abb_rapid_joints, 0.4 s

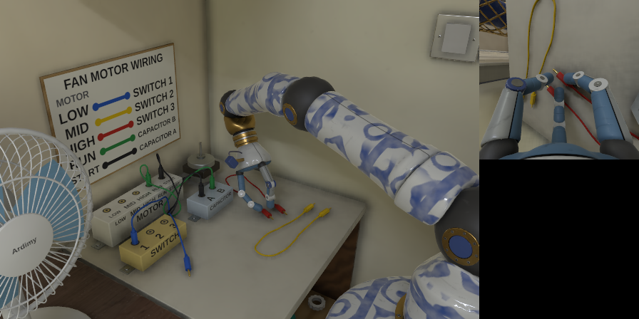R joints 22 72 -14 43 11 101 -6, 501 -228 31, -52 25 -82, 74 -35 -57, 20, tips 0 -18 146, 15 9 146, -15 9 146. Torso joints 525. Base. Camera 74 531 586, 49 -75 -45, -83 -55 0
MoveAbsJ [21.9,71.9,-13.9,43.2,10.6,100.7,-6.4], vmax, fine, tool0;
g_MoveTo 19.5;
Set_thumb [0.0,-18.5,145.9];
Set_index [14.8,8.7,146.0];
Set_middle [-15.2,9.0,145.7];
Set_torso [525.4];
Set_base [0.0,0.0,0.0];

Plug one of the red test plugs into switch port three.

MoveAbsJ [22.1,73.5,-13.8,42.1,10.9,100.3,-5.8], vmax, fine, tool0;
g_MoveTo 18.4;
Set_thumb [0.0,-18.7,146.7];
Set_index [15.5,9.4,146.1];
Set_middle [-15.8,9.2,146.3];
Set_base [-0.1,-0.1,0.0];
